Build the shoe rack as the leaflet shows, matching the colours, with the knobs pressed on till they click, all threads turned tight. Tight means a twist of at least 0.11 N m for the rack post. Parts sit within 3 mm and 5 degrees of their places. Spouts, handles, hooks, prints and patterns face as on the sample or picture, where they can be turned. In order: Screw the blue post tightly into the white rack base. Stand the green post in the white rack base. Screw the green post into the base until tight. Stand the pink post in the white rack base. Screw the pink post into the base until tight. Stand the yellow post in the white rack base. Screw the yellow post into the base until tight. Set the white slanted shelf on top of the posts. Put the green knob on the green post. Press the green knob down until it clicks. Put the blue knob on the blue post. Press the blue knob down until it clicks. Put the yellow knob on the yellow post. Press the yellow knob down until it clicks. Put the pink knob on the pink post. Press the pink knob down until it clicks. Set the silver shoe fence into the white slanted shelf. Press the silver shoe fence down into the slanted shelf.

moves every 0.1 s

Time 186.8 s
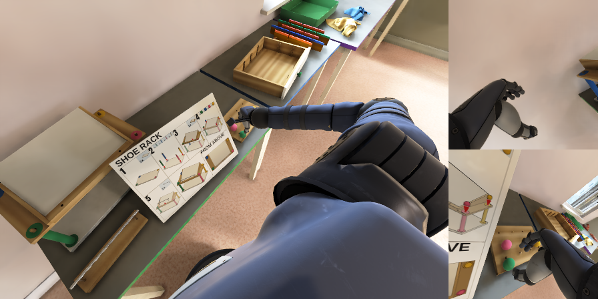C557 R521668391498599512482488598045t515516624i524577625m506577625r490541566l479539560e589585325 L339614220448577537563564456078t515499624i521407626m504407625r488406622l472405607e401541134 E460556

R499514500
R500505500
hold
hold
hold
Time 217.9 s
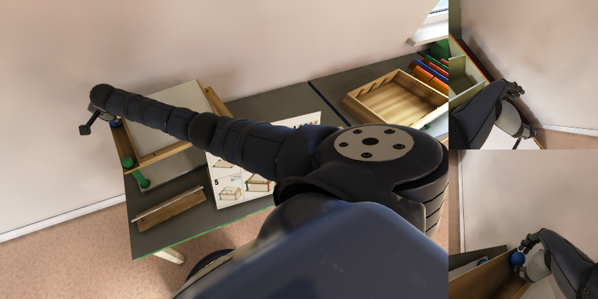C557 R395638375504596528410491542033t514522625i524570625m507570626r490543556l478542550e490592322 L339614220448577537563564456078t515499624i521407626m504407625r488406622l472405607e401541134 E460556

Rt501500500i500501500m500502500r500500503l500499503
R500498500m500501499r500499504l501497504
R500495498r500498507l501499505
R500492497r500499504
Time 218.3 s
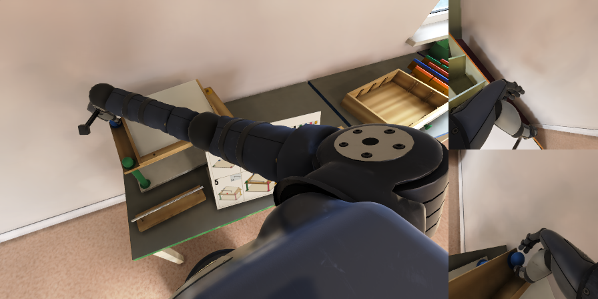C557 R395637375504596528410491542035t514522625i524571626m506572625r490541561l479539555e490592322 L339614220448577537563564456078t515499624i521407626m504407625r488406622l472405607e401541134 E460556

Rr499500503l500500502
Rr500500502l500500502
R501500500r500500502
Rr500500502l500500502
hold
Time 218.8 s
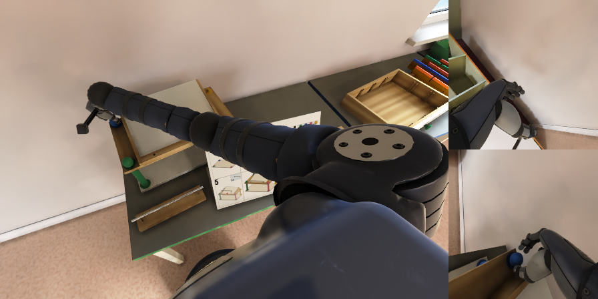C557 R395636374504596528410491542035t514522625i524571626m506572625r490541565l478539559e490592322 L339614220448577537563564456078t515499624i521407626m504407625r488406622l472405607e401541134 E460556

R500499500t501507500i500494500m500494500r500499501l501500501
R500498500t501513500i500488500m500488500
R500497500m500488500
Rt501509498i499495499m500496499
